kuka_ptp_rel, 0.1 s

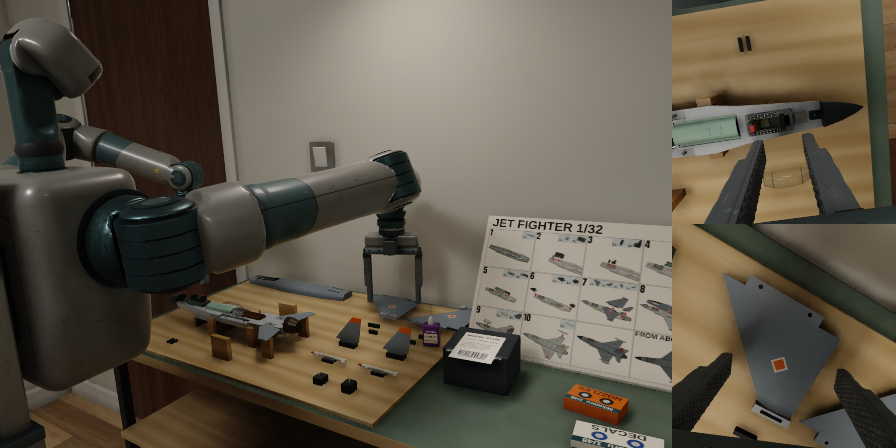R joints 95 17 -114 55 -72 75 14, 781 -175 849, 0 1 -100, 35 -94 -1, 110. L joints 118 45 -123 121 -79 70 68, 513 241 927, 0 0 -100, 1 100 0, 40. Torso joints 647. Base. Camera -350 -816 1315, 80 57 -20, 57 -82 -6

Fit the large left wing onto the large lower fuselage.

R: PTP_REL {A1 -0.63, A2 -0.41, A3 -0.19, A4 -0.53, A5 -0.28, A6 -0.34, A7 0.21}
